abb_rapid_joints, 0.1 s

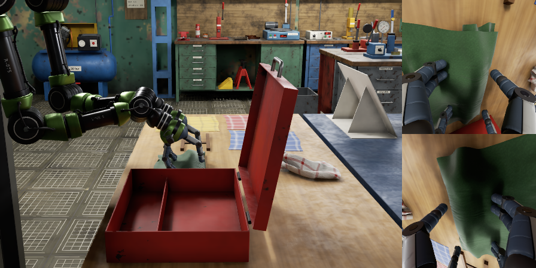R joints -21 2 98 -28 -43 -149, 598 -79 36, 37 0 -93, -93 0 -37, 81, tips 0 -49 146, 12 48 147, -12 48 147. L joints -25 2 97 -32 -45 -144, 590 52 37, 37 0 -93, 93 0 37, 81, tips 0 49 145, 12 -49 147, -12 -48 147. Torso joints 680. Base. Camera 671 -1552 545, -2 96 -27, 100 2 0
T_ROB_R: MoveAbsJ [-21.0,1.8,97.7,-27.5,-42.8,-148.8], vmax, fine, tool0;
T_ROB_R: g_MoveTo 80.7;
T_ROB_R: Set_thumb [0.0,-49.4,145.7];
T_ROB_R: Set_index [11.5,48.4,146.9];
T_ROB_R: Set_middle [-11.5,48.3,147.0];
T_ROB_L: MoveAbsJ [-25.0,2.4,97.1,-31.7,-44.6,-144.0], vmax, fine, tool0;
T_ROB_L: g_MoveTo 80.5;
T_ROB_L: Set_thumb [0.0,49.1,145.4];
T_ROB_L: Set_index [11.5,-48.6,146.5];
T_ROB_L: Set_middle [-11.5,-48.4,146.5];
Set_torso [680.3];
Set_base [0.0,0.0,0.0];

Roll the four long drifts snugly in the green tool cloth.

T_ROB_R: MoveAbsJ [-20.5,3.4,98.7,-24.1,-46.9,-152.1], vmax, fine, tool0;
T_ROB_R: g_MoveTo 72.6;
T_ROB_R: Set_thumb [0.0,-44.4,145.6];
T_ROB_R: Set_index [11.5,44.0,146.8];
T_ROB_R: Set_middle [-11.5,44.3,147.0];
T_ROB_L: MoveAbsJ [-24.5,3.9,98.1,-28.3,-48.3,-147.5], vmax, fine, tool0;
T_ROB_L: g_MoveTo 71.5;
T_ROB_L: Set_thumb [0.0,44.2,145.4];
T_ROB_L: Set_index [11.5,-43.6,146.5];
T_ROB_L: Set_middle [-11.5,-43.2,146.4];
Set_base [0.0,0.2,0.0];
